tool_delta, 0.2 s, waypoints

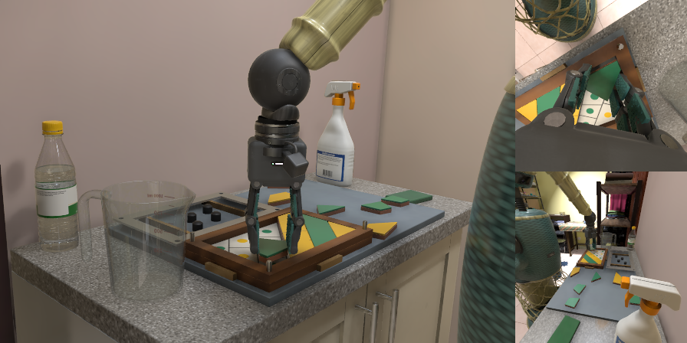R 31 271 738, 0 100 -1, -100 0 -5, 43. Camera 339, 1 23 97, 100 -3 0

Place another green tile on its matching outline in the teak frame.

R500500506500500500490
